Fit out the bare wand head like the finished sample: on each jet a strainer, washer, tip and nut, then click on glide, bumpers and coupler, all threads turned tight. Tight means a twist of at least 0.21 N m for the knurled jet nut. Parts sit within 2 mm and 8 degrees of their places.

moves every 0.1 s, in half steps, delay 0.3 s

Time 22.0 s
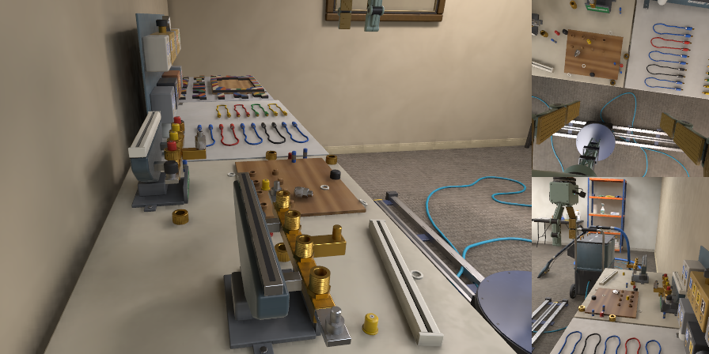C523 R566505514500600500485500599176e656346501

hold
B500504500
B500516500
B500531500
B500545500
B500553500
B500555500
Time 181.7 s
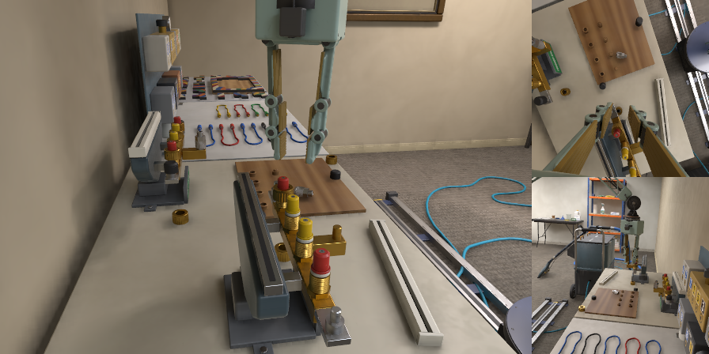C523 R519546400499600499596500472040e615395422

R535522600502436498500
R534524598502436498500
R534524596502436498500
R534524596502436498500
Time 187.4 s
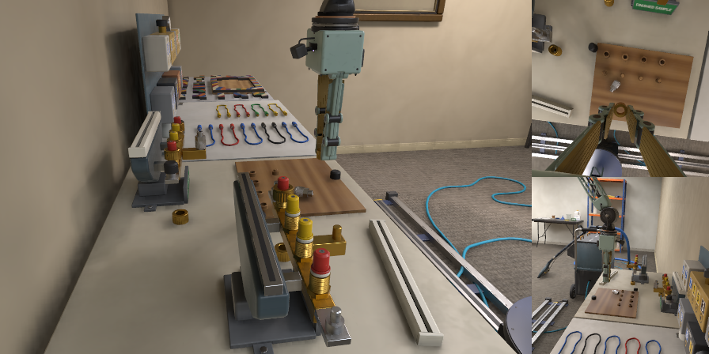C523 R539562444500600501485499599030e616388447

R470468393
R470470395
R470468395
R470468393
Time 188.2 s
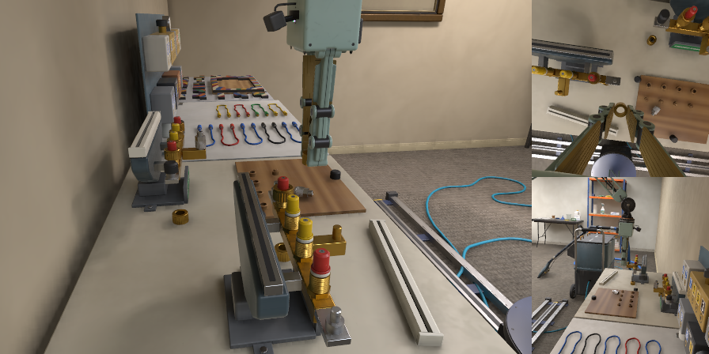C523 R526548400501600501485499599030e617392421

R472482404
R477494417
R483510445
R490520471
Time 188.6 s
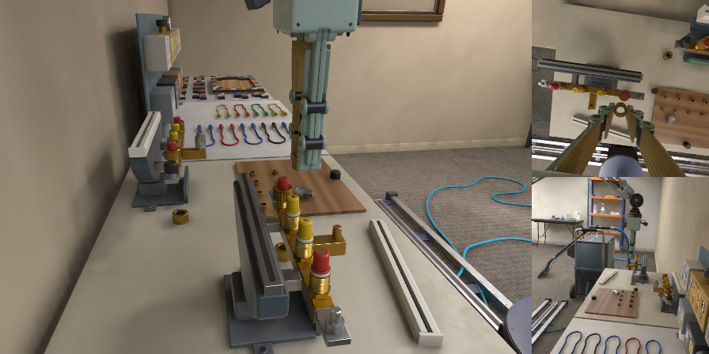C523 R519541378501600501485499599030e616399409

R496520491
R498514498
R500508500
R500506500
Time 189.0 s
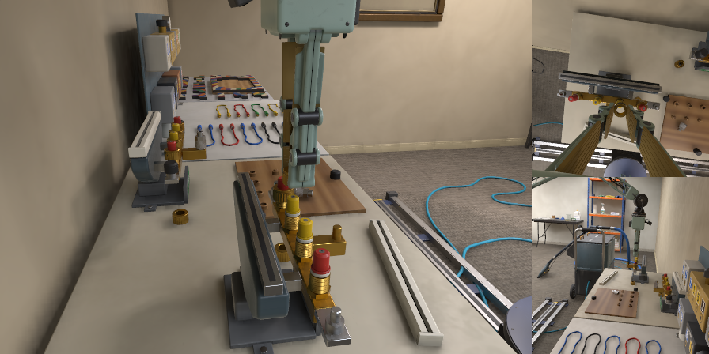C523 R516542365501600501485499599030e614406402

hold
hold
hold
R502502500
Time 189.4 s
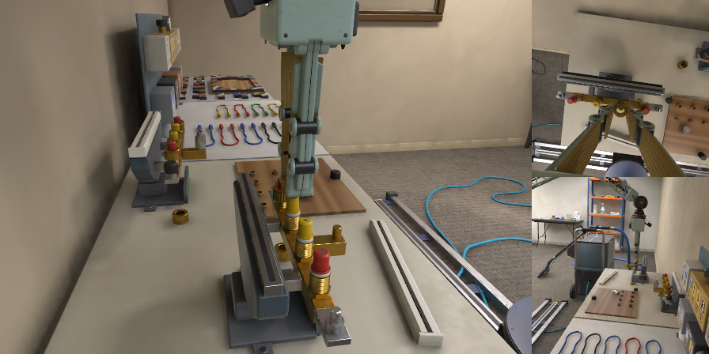C523 R516545365500600500485500599030e614406402

R502506500
R502508500
R500510500
R500510500
R500512500
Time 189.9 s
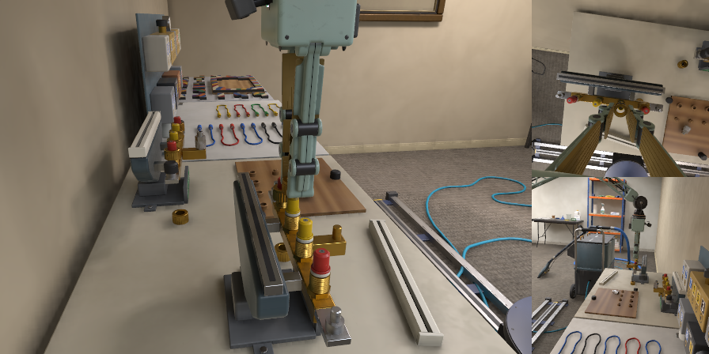C523 R516545365500600500485500599030e614406402

R502514500
R500520500
R500524500
R500526500
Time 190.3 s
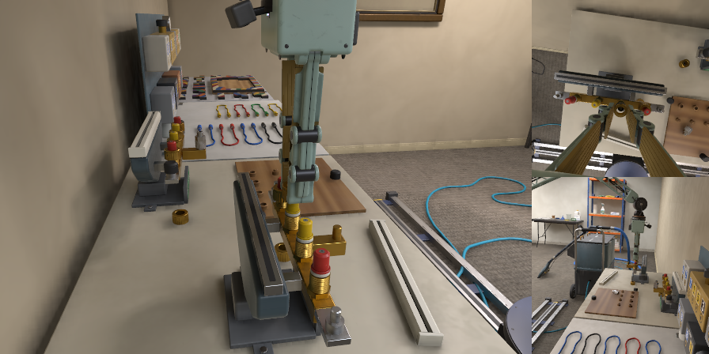C523 R516547365500600500485500599030e613408402

R500522500
R500518500
R500510500
hold
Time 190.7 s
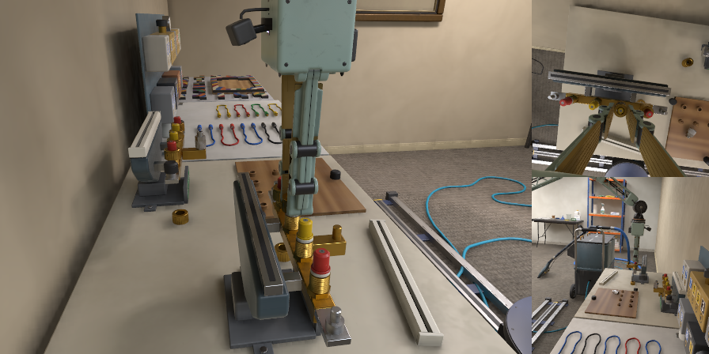C523 R516552365500600500485500599030e612410401

hold
R500504498500534500500
R500504498500570500500
R501504496500586500500
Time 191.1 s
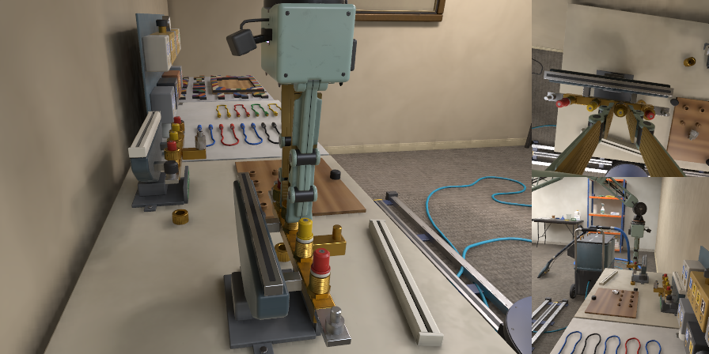C523 R516554365500600500485500599030e612411401

R501504496500586500500
R501504496500586500500
R498504498500586500500
R498504498500586500500
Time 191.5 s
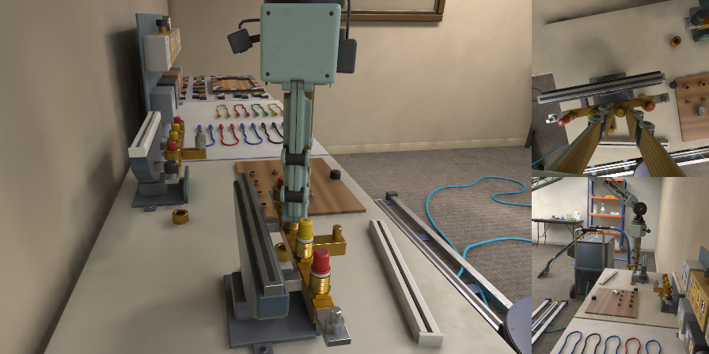C523 R516554365500600500524500597030e612411401

R498504498500586500500
R498504498500586500500
R498504498500586500500
R498504498500586500500
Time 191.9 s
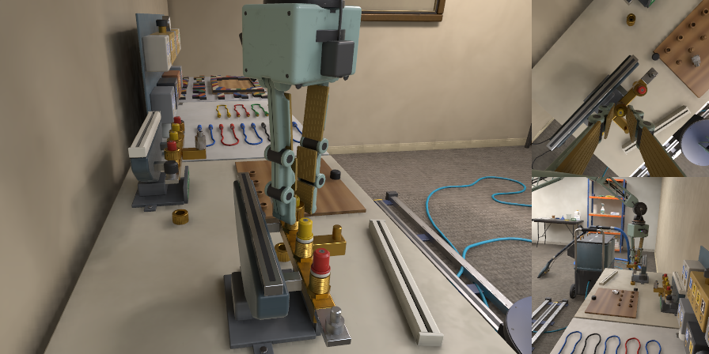C523 R516554364500600500576500565030e612412401

R498504500500586500500
R498504500500586500500
R498504500500586500500
R498504500500586500500
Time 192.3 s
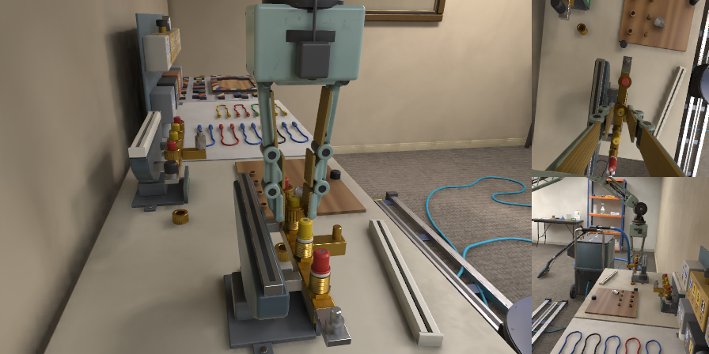C523 R515554364500600500600500508030e612412400

R498504500500586500500
R500504500500576500500
R500504500500562500500
R500504500500538500500
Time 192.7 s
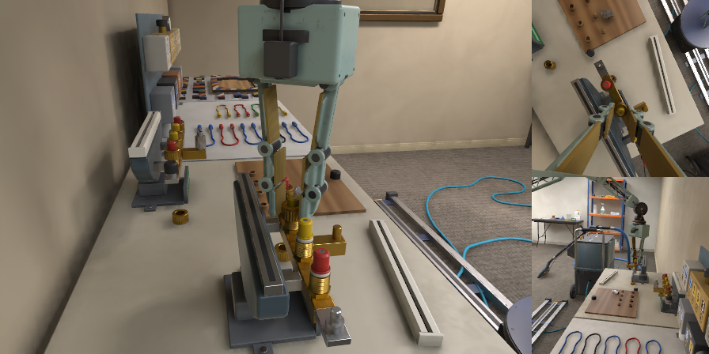C523 R515554364500600500586500449030e611413400

R500504500500516500500
hold
hold
R500504498500500500510
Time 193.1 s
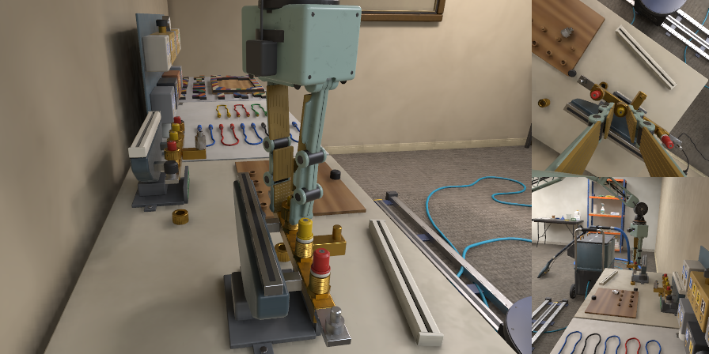C523 R514554364500600500556500417030e611413401

R500504498500500500509
hold
hold
R500498500500496500500
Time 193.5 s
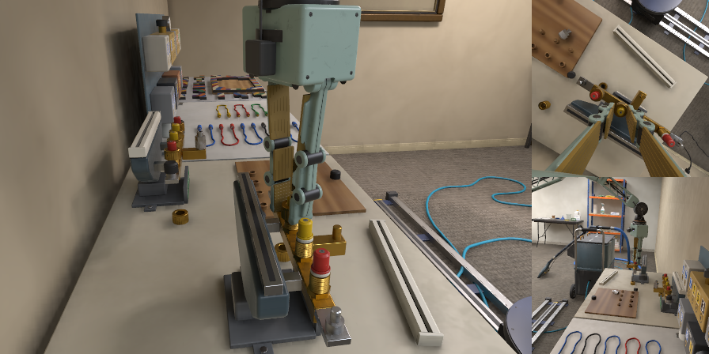C523 R514554364500600500554500416030e611413401

R502498500500470500500
R502500500498438500500
R502500498498420500500
R502500498500416500500
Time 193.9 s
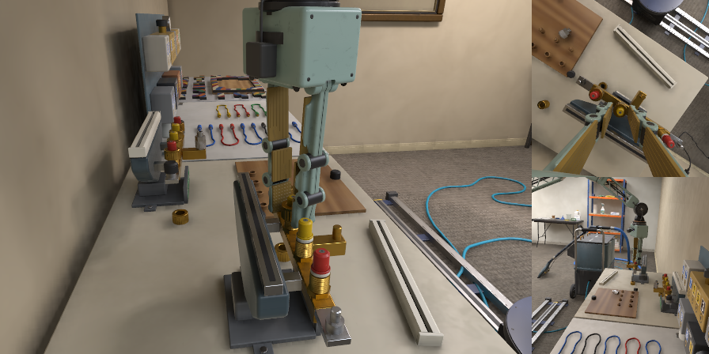C523 R514555364500600500557500418039e611413400

R502500498500416500500
R502500500500416500500
R502500500500416500500
R502500500500418500500
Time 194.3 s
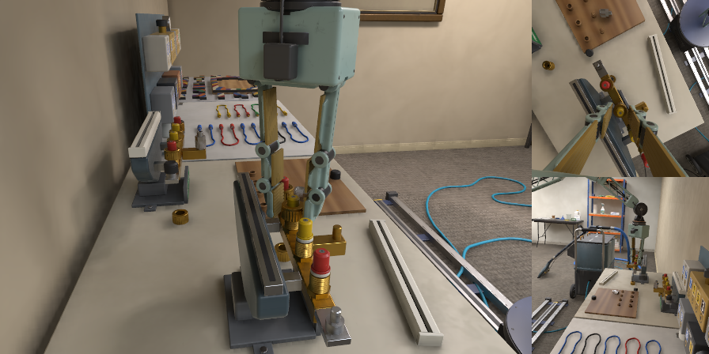C523 R515555364500600500592500462039e611413401

R502500500500418500500
R502500502500416500500
R502500500500416500500
R502500502500416500500
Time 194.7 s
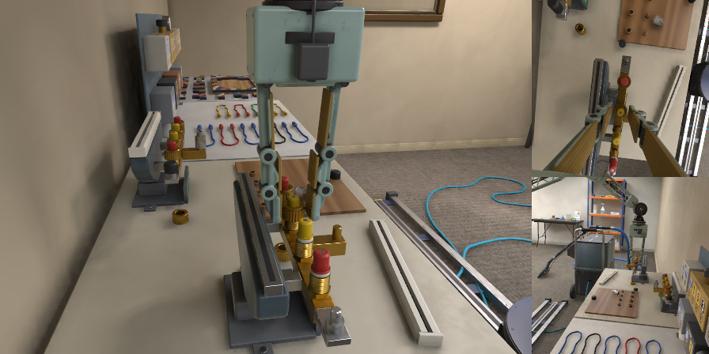C523 R515555364500600500598500522039e611412400

R502500502500418500500
R502500502500418500500
R500500500500418500500
R500502502500416500500
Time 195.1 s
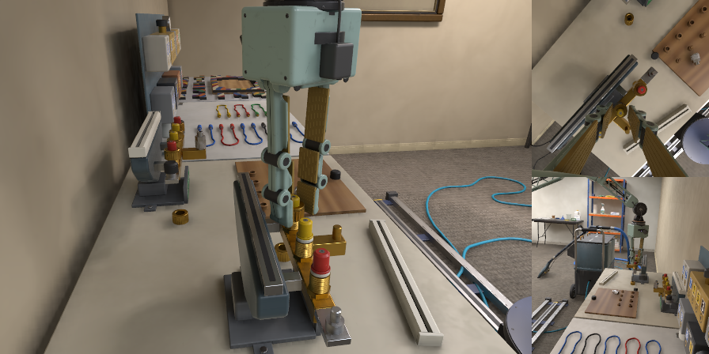C523 R516555364500600500567500574039e612412401

R500500502500416500500
R500500502500416500500
R500500502500418500500
R500500502500416500500
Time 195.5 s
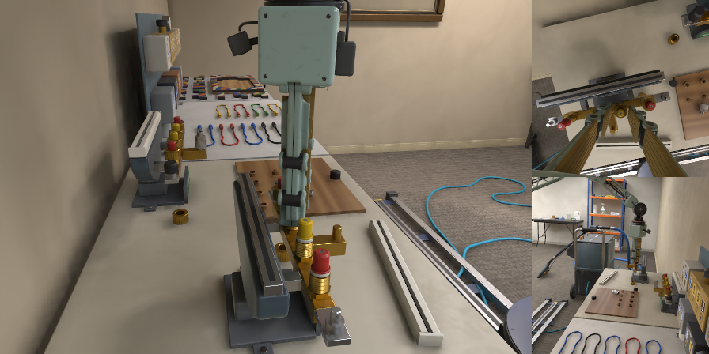C523 R516555365500600500513500599039e612412401

R500500502500416500500
R498500500500418500500
R498500500500418500500
R498500500500416500500
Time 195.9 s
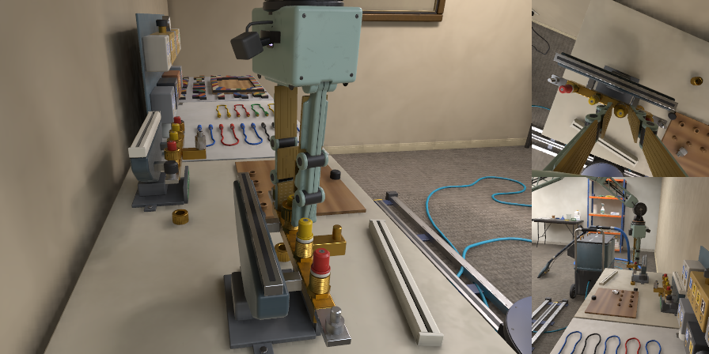C523 R516555365500600500454500589039e611411401

R500500500500416500500
R500500500500418500500
R500500500500418500500
R498500500500418500500
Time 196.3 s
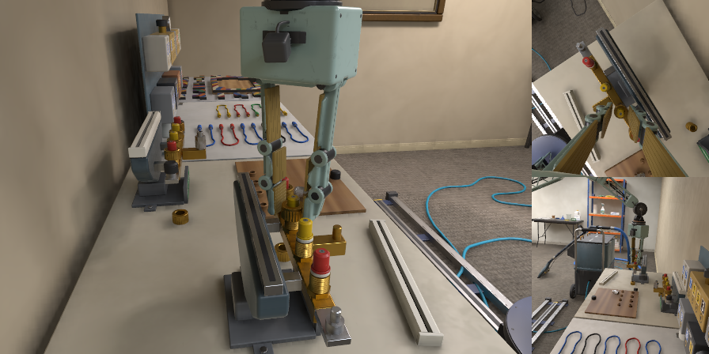C523 R515555365500600500411500546039e611412401

R498500500500416500500
R500500500500416500500
R500500500500416500500
R500500500500418500500
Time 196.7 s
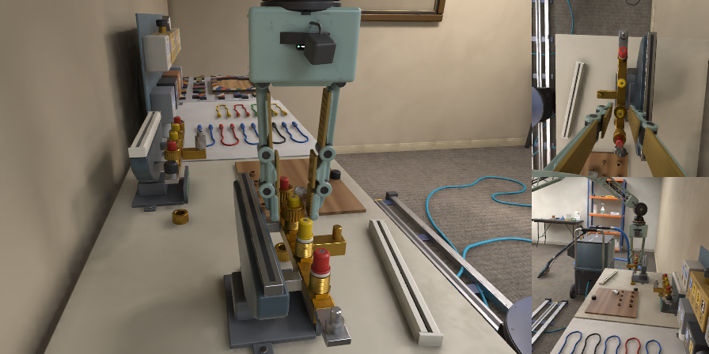C523 R515555365500600500401500488039e611412401

R500500500500418500500
R500500498498416500500
R500500498498416500500
R500500500500416500500
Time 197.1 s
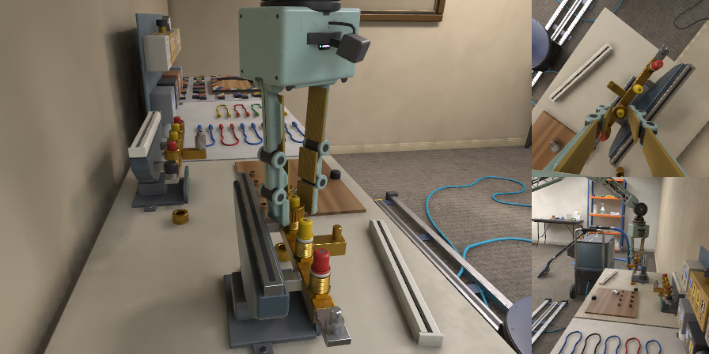C523 R515555365500600500426501433039e611412401

R500500500500422502500
R500500500500434500500
R500500500500454500500
R500500500500478500500
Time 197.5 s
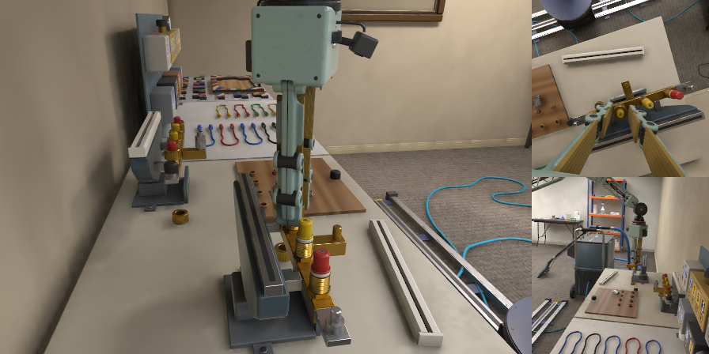C523 R515555365500600500478500402039e611412401

hold
hold
hold
R500500500500500500483
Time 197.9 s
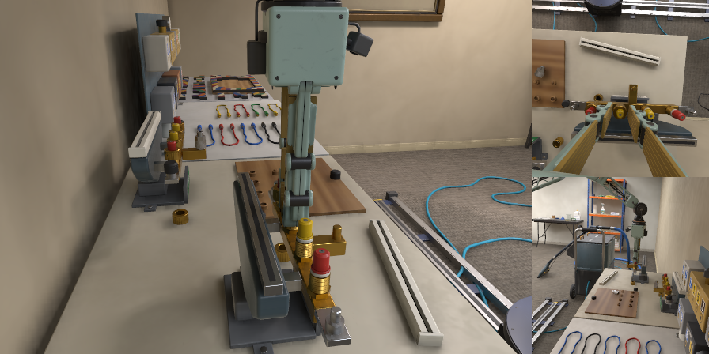C523 R515555365500600500506500400039e611412401

R500500500
hold
hold
hold
hold
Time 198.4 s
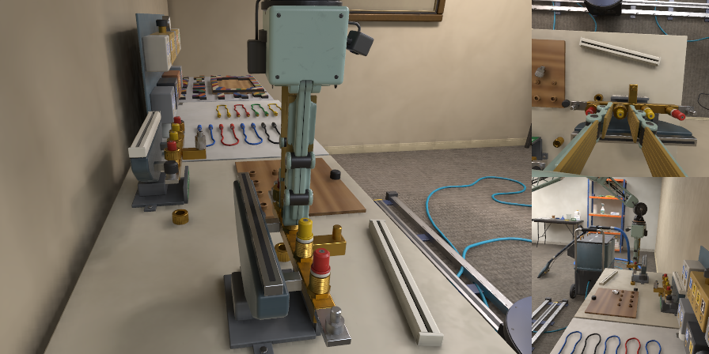C523 R515555365500600500506500400032e611412401

R500500500500518500500
R500500500500550500500
R500500500500576500500
R500500500500584500500
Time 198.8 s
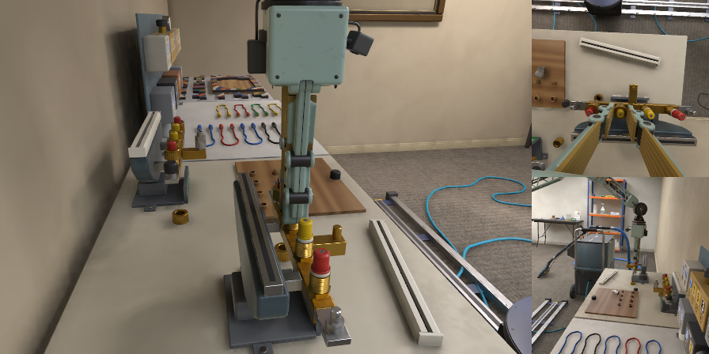C523 R515555365500600500506500400030e611412401

R500500500500584500500
R500500500500584500500
R500500500500582500500
R500500500500582500500
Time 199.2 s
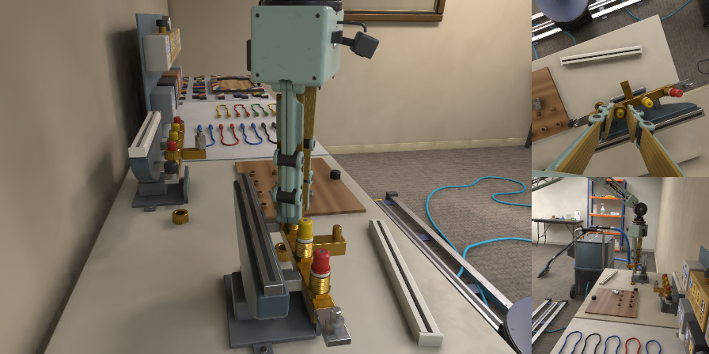C523 R515555365500600500460500408030e611412401

R500500500500584500500
R500500500500584500500
R502500500500584500500
R502500500500584500500
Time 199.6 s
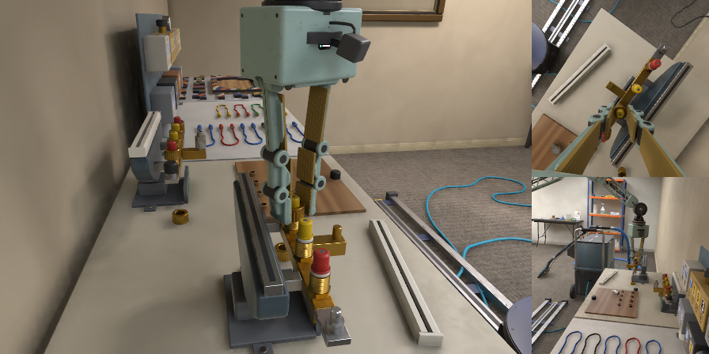C523 R515555365500600500415500448030e611412401

R502500500500584500500
R502500500500582500500
R502500500500582498500
R502500500500584500500
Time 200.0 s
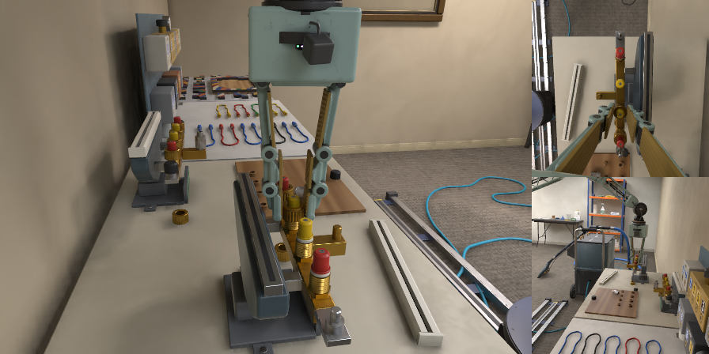C523 R515555365500600500400500506030e611412401

R502500500500584500500
R502500500500584500500
R502500500500584498500
R502500500500584498500
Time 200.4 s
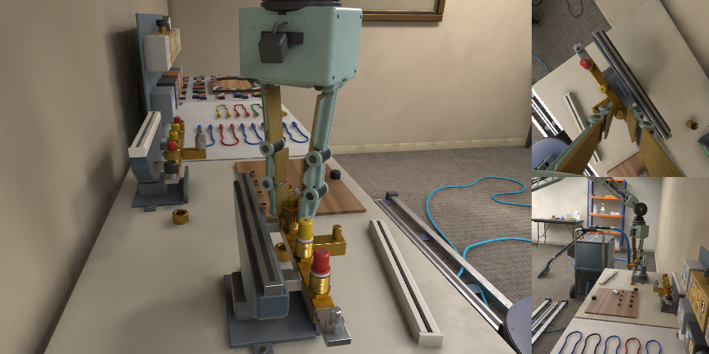C523 R515555365500600500422500562030e611412401

R502500500500584500500
R502500500500582500500
R502500500498582500500
R502500500498584498500
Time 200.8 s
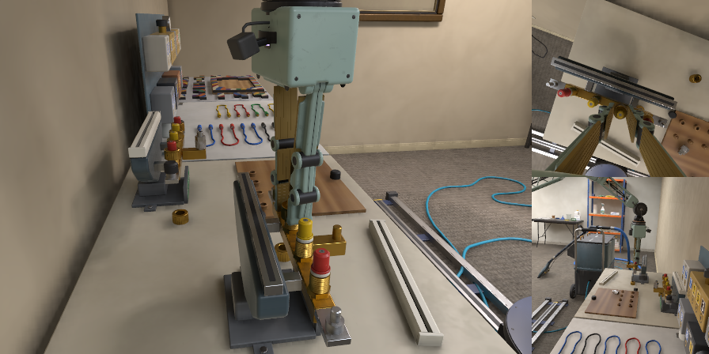C523 R515555365500600500472500596030e611412401

R502500500500584500500
R502500500500584500500
R502500500500584500500
R502500500498584498500
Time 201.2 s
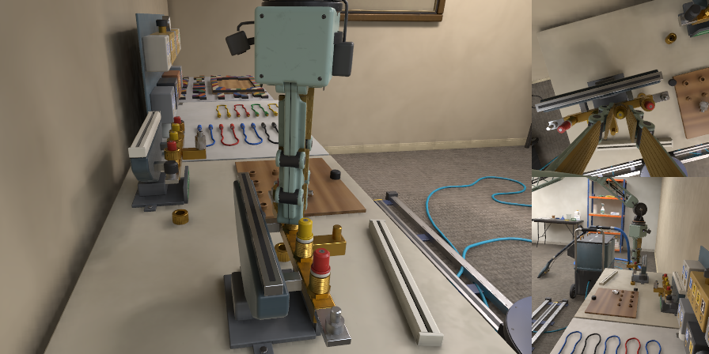C523 R515555365500600500532500595030e611412401

R502500500498582500500
R502500500500582500500
R502500498500584500500
R502500500500584500500
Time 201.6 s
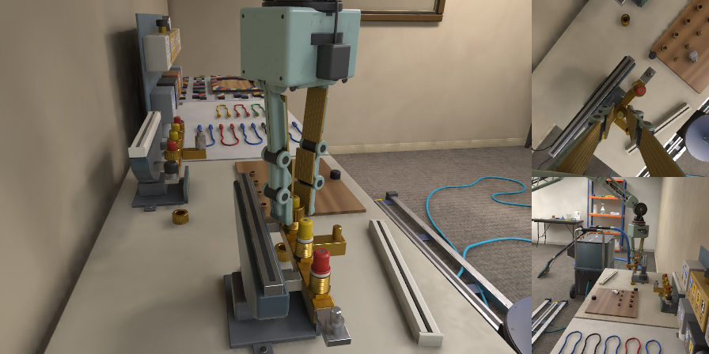C523 R515555365500600500580500559030e611412401

R502500500498584500500
R502500500500582500500
R502500500500584500500
R502500498500584500500
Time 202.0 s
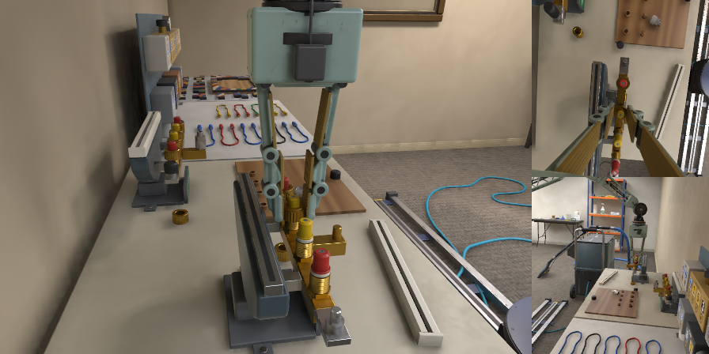C523 R515555365500600500600500503030e611412401

R502500500500580500500
R502500500500572500500
R502500500500558500500
R502500500500532500500
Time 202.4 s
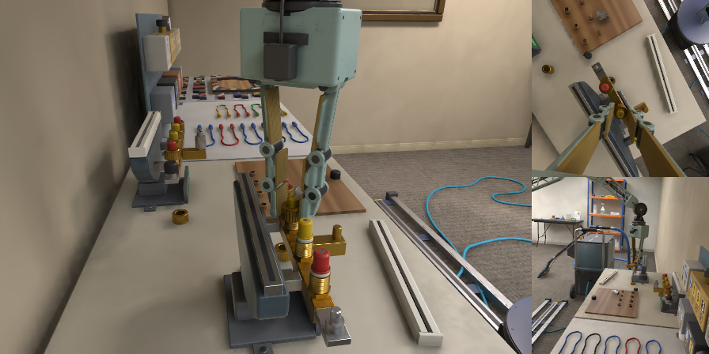C523 R515555365500600500583500445030e611412401

hold
hold
R502500500500500500510
R502500500500500500509
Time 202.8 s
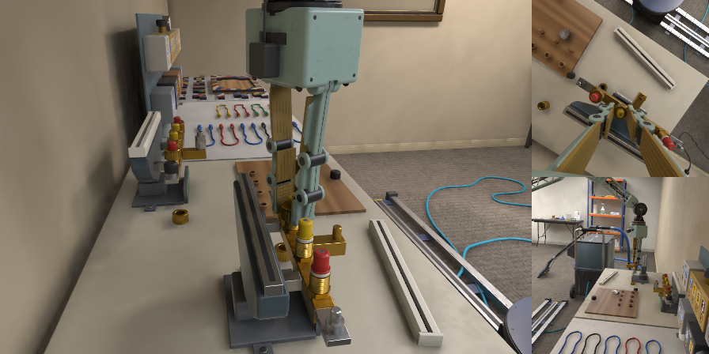C523 R515555365500600500554500416030e611412401

hold
hold
R498500500500492500500
R498500500500462500500
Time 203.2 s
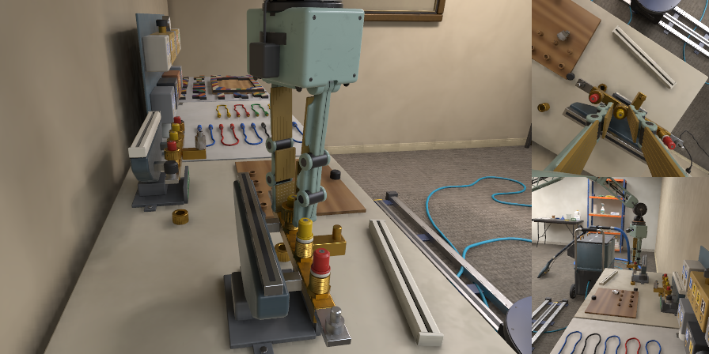C523 R515555365500600500554500416040e611412401

R500502500500432500500
R500500500500418500500
R500500500500416500500
R500500500500416500500
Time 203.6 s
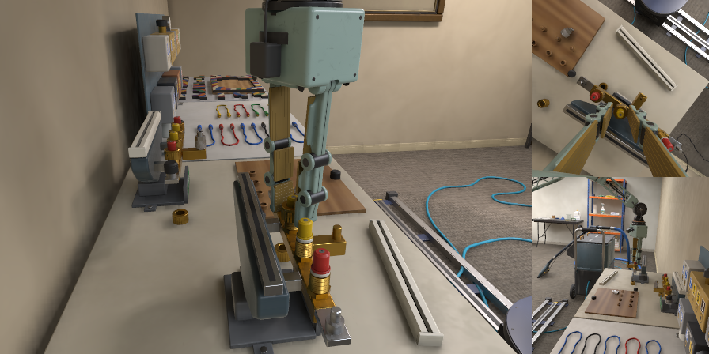C523 R515555365500600500563500422039e611412401

R500500500500416500500
R500500500500416500500
R500500500500418500500
R500500500500418500500
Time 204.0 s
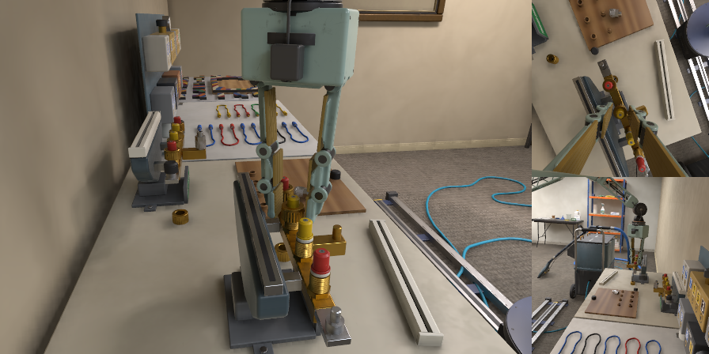C523 R515555365500600500596500472039e611412401

R500500500500416500500
R500500500500416500500
R500500500500418500500
R500500500500418500500
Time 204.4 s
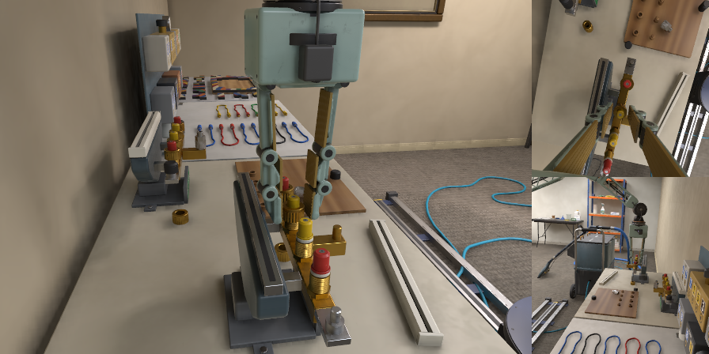C523 R515555365500600500595500532039e611412401

R500500500500416500500
R500500500500416500500
R500500500500416500500
R500500500500416500500
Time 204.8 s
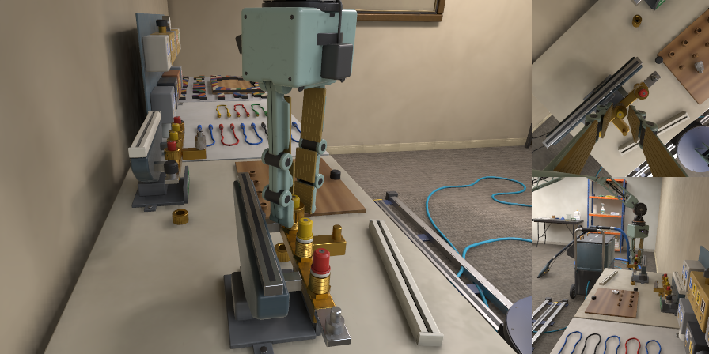C523 R515555365500600500560500580039e611412401

R500500500500418500500
R500500500500418500500
R500500500500416500500
R500500500500416500500
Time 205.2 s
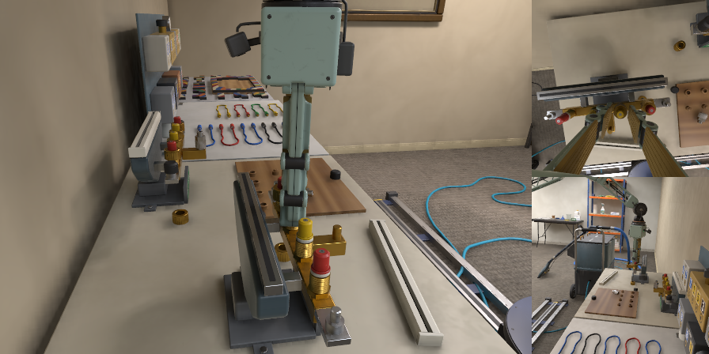C523 R515555365500600500502500600039e611412401

R500500500500416500500
R500500500500418500500
R500500500500418500500
R500500500500418500500
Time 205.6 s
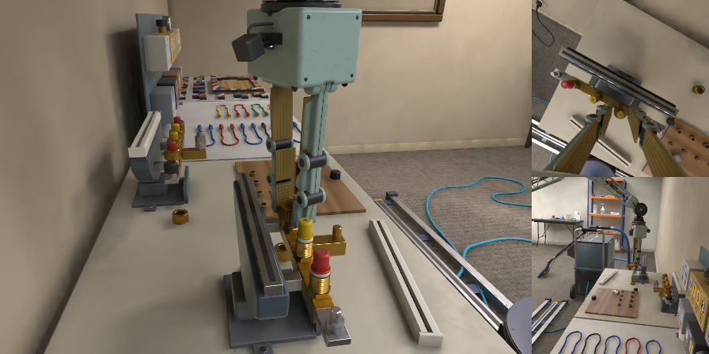C523 R515555365500600500445501583039e611412401

R500500500500416502500
R500500500500416502500
R500500500500416500500
R500500500500418500500
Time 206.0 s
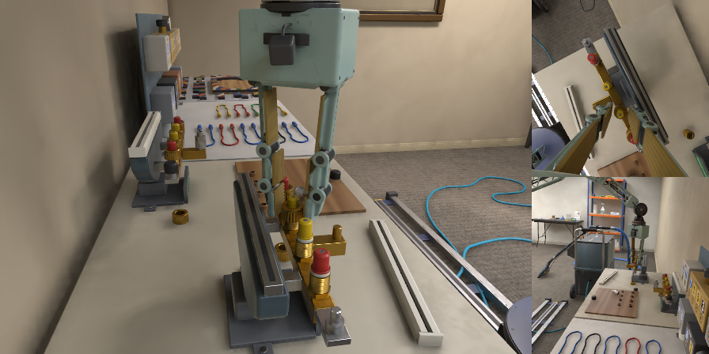C523 R515555365501600500407501537039e611413401

R500502500500418500500
R500498500500416500500
R500500500500416500500
R500500500500418500500
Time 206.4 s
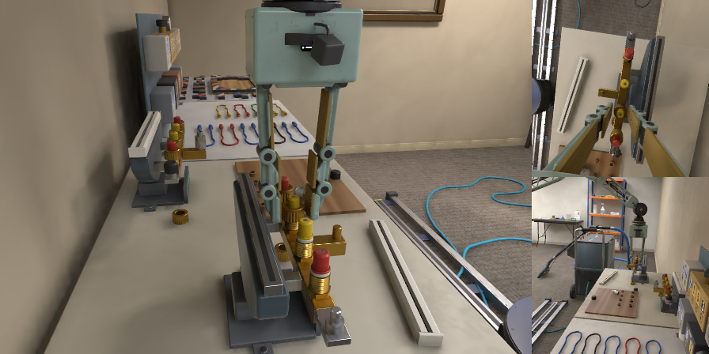C523 R515555365500600500403500477039e611412401

R500500500500418500500
R500500500500416500500
R500500500500416500500
R500500500500424500500
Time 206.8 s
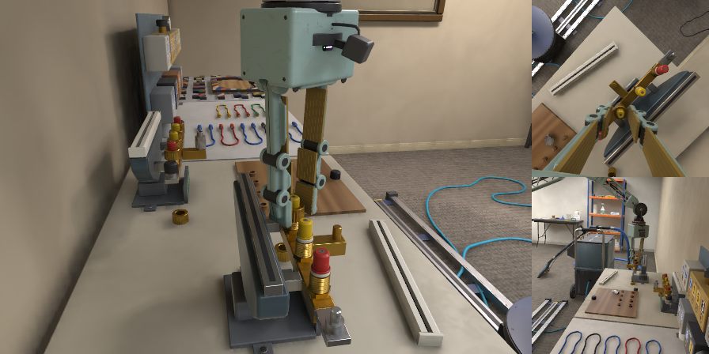C523 R515555365500600500433500425039e611412401

R500500500500436500500
R500500500500460500500
R500500500500484500500
hold
